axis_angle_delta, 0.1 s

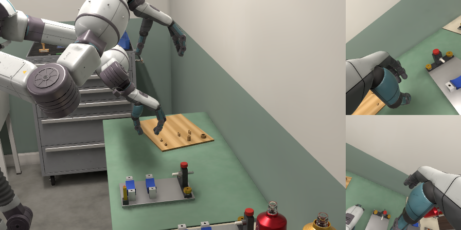R 700 -122 523, 0 0 -100, 100 0 0, 119, tips 21 -14 152, 30 130 154, 6 130 155. L 650 -13 182, 1 0 -100, -99 -12 -1, 41, tips 21 -27 153, 34 -89 154, 9 -88 154. Camera 699 -1644 892, 3 93 -37, 100 -3 -2

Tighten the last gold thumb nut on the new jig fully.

right position: 0.0 0.0 0.0
left position: -1.1 1.0 0.7; rotation: 0.07 0.40 0.92 1.4; gripper: 4.1; thumb: 0.0 0.0 0.0
